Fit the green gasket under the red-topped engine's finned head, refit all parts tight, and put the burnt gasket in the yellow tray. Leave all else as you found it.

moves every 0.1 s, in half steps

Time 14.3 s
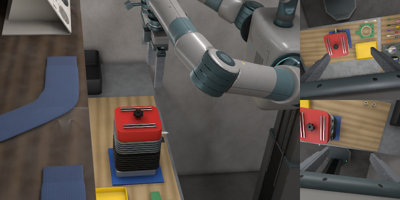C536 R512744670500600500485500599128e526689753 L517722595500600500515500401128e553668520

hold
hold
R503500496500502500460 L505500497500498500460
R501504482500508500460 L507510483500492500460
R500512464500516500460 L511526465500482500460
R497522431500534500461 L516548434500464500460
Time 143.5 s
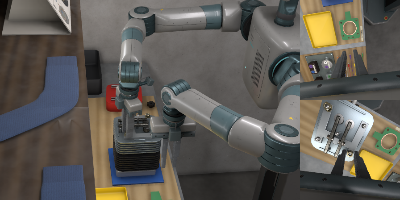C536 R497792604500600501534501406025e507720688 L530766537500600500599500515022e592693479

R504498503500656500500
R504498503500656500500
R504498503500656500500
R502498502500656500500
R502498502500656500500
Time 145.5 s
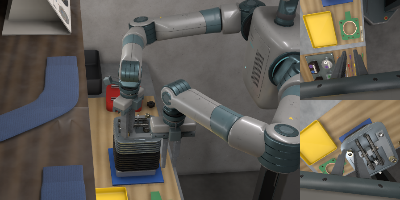C536 R497792604499600499560501580025e508731689 L530766537500600500599500515022e592693479

R502498502500496500500
R502498502500430500500
R502498502500382500500
R502498502500356502500
R504498503500348502500
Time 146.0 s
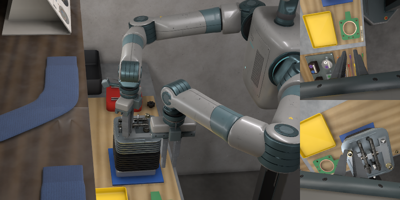C536 R497792604500600499527501596016e508729689 L530766537500600500599500515022e592693479

R504498503500344500500
R504498503500344500500
R504498503498344500500
R504498503498344500500
R504498503498344500500
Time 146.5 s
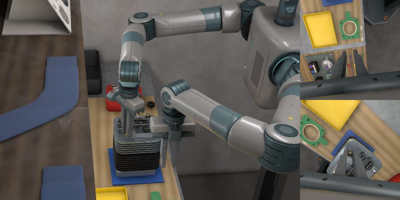C536 R497792604500600499431501572016e507726689 L530767537500600500599500515022e592693479

R504498503500344500500
R504498503500344500500
R504498503500344500500
R504498503500344500500
R504498503500344500500
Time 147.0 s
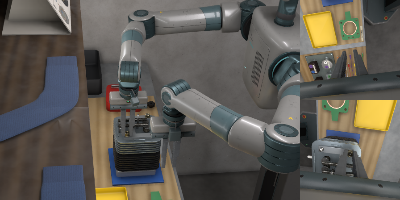C536 R497792604500600500403501476016e507723689 L530766537500600500599500515022e592693479

R504498503500344498500
R504498503500344498500
R504498503500344498500
R502498502500344500500
R502498502500344500500
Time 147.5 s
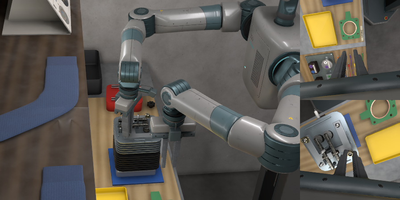C536 R497792604500600501471501404016e507720688 L530766537500600500599500515022e592693479

R502498502500344500500
R502498502500344500500
R502498502500344500500
R502498502500344500500
R502498502500346500500
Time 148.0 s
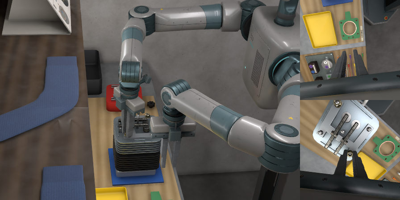C536 R497792604499600501568501427016e507719688 L530766537500600500599500515022e592693479

R502498502500374500500
R502498502500418500500
hold
hold
hold
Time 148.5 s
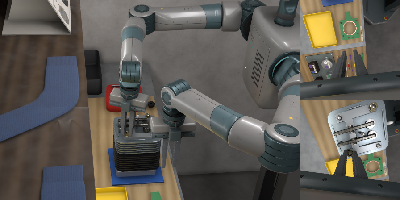C536 R497792604499600501596501473016e506718688 L530766537500600500599500515022e592693479

hold
R502498502500508500510
R502498502500546500509
R502498502500590500500
R504498503500628500500
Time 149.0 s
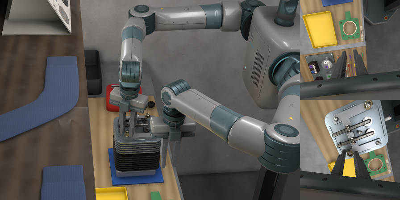C536 R497792604499600501591501458025e506718688 L530766537500600500599500515022e592693479

R504498503500646500500
R504498503500652500500
R502498502500654500500
R501498504500656500500
R501498504500656500500
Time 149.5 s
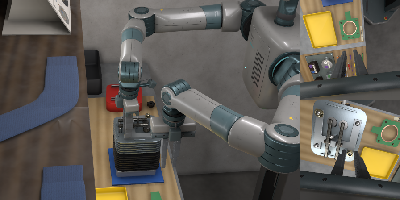C536 R497792604500600501524501403025e507720688 L530766537500600500599500515022e592693479

R501498504500656500500
R504498503500656500500
R504498503500656500500
R504498503500656500500
R502498502500656500500
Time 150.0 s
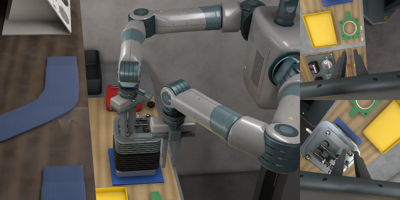C536 R497792604501600501421501438025e507722688 L530766537500600500599500515022e592693479

R502498502500656500500
R502498502500656500500
R502498502500656500500
R502498502500656500500
R502498502502656500500
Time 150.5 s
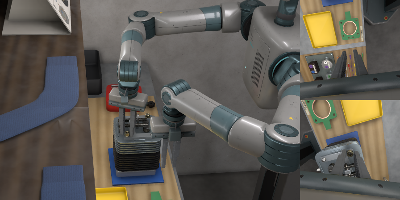C536 R497792604501600499407501536025e507724689 L530766537500600500599500515022e592693479

R502498502502656500500
R502498502502656500500
R502498502500656500500
R502498502500654502500
R502498502500654502500
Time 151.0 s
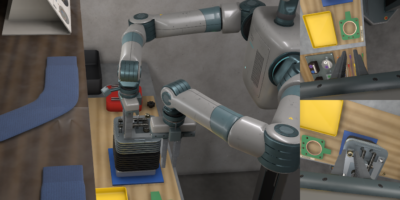C536 R497792604500600499484501599025e507727689 L530766537500600500599500515022e592693479

R504498503500656500500
R504498503500654500500
R502498502500618500500
R502498502500570500475
R502500502500496500500
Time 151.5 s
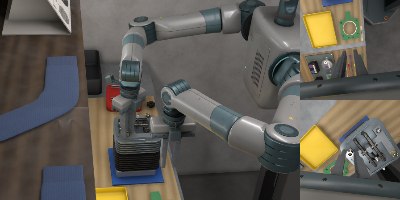C536 R497792604499600499567501575025e508730689 L530766537500600500599500515022e592693479

R502498502500430500500
R502498502500380500500
R502498502500356500500
R502498502500348500500
R502498502500346500500
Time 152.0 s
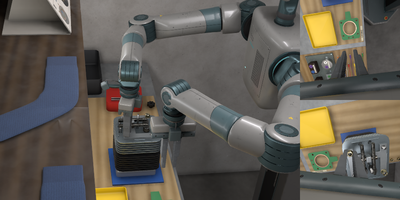C536 R497792604500600499506501600016e508728689 L530766537500600500599500515022e592693479

R502498502498344500500
R502498502498344500500
R502498502498344500500
R504498503498344500500
R504498503498344500500
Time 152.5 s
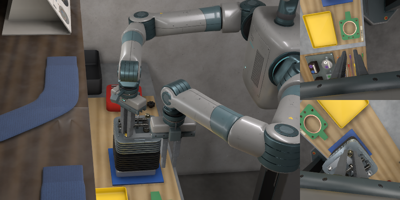C536 R497792604501600500417501556016e507724689 L530766537500600500599500515022e592693479

R504498503498344500500
R504498503498344500500
R504498503498344500500
R504498503500344500500
R504498503500344500500
